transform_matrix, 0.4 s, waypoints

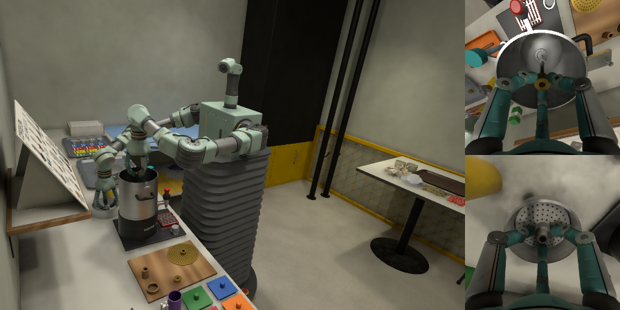R 548 -210 804, 0 0 -100, 16 99 0, 32, tips 0 -24 147, 20 12 147, -21 12 147. L 479 8 1047, 0 2 -100, -1 100 2, 19, tips 0 16 146, 15 -9 146, -16 -10 146. Base. Camera 909 1035 1573, -63 -69 -35, -77 63 12
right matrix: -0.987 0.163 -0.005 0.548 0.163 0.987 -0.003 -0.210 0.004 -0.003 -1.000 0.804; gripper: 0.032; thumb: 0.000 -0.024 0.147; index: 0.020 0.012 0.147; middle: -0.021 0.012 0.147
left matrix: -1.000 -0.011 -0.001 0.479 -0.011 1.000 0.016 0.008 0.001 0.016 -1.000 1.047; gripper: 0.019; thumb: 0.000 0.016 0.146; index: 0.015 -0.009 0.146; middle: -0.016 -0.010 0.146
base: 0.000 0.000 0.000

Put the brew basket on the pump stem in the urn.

right matrix: -0.987 0.162 0.002 0.549 0.162 0.987 -0.003 -0.210 -0.002 -0.003 -1.000 0.804; gripper: 0.021; thumb: 0.000 -0.017 0.147; index: 0.016 0.009 0.147; middle: -0.017 0.010 0.147
left matrix: -1.000 -0.010 0.003 0.478 -0.010 1.000 0.000 0.008 -0.003 0.000 -1.000 1.033; gripper: 0.004; thumb: -0.002 0.002 0.139; index: -0.003 -0.001 0.136; middle: 0.007 0.004 0.131
